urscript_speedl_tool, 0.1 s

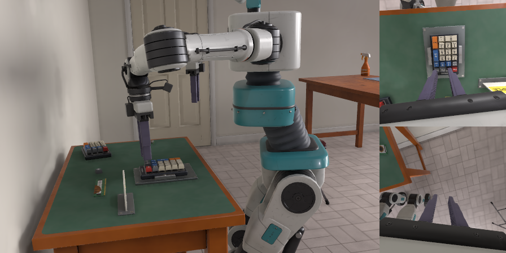R 16 269 1727, 0 100 0, 24 0 97, 33. L -143 335 1121, 4 100 1, 28 0 -96, 31. Base. Camera 1181, -1 22 98, 100 4 0

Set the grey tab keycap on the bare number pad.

speedl(in_tool([0.000, 0.000, 0.000, 0.00, 0.00, 0.00]), a=5) # right
rq_move(189) # right
speedl(in_tool([-0.204, -0.138, 0.009, 0.07, 0.19, -0.50]), a=5) # left
rq_move(193) # left
set_base([0.000, 0.000, 0.00])
